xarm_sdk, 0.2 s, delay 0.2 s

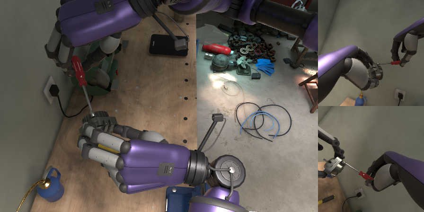R 836 -320 484, 45 -9 -89, 79 50 35, 15, tips 27 58 217, 41 99 219, 11 100 219, -18 75 98, -39 74 88. L 746 -173 391, 81 -50 -31, -57 -56 -60, 70, tips 25 -32 218, 42 -130 220, 11 -126 219, -18 -75 98, -39 -73 89. Camera 588 148 981, 2 -58 -81, -100 -8 3
right.set_servo_cartesian([836.3, -320.3, 483.6, 158.3, 16.9, 115.4])
right.set_gripper_position(77)
right.move_thumb(26.9, 58.1, 217.5)
right.move_index(41.3, 98.9, 219.0)
right.move_middle(11.5, 100.0, 219.1)
right.move_ring(-17.7, 75.5, 97.7)
right.move_little(-38.7, 73.7, 88.4)
left.set_servo_cartesian([746.2, -172.6, 390.9, -117.2, -47.3, -100.8])
left.set_gripper_position(354)
left.move_thumb(25.1, -31.6, 217.6)
left.move_index(42.5, -129.8, 219.7)
left.move_middle(10.9, -125.9, 218.6)
left.move_ring(-17.7, -75.2, 97.8)
left.move_little(-38.9, -73.0, 89.0)

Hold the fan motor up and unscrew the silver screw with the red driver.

right.set_servo_cartesian([833.9, -322.3, 481.3, 141.6, 16.1, 115.1])
right.set_gripper_position(1)
right.move_thumb(33.5, 103.2, 199.5)
right.move_index(36.3, 73.8, 208.2)
right.move_middle(9.9, 81.4, 209.7)
right.move_ring(-18.2, 75.5, 97.8)
right.move_little(-37.5, 72.8, 89.3)
left.set_servo_cartesian([731.6, -177.2, 402.6, -159.2, -60.3, -73.6])
left.set_gripper_position(280)
left.move_thumb(32.5, -82.7, 204.5)
left.move_index(39.1, -102.8, 213.7)
left.move_middle(10.3, -103.6, 210.9)
left.move_ring(-18.3, -76.0, 97.9)
left.move_little(-37.7, -72.3, 89.5)
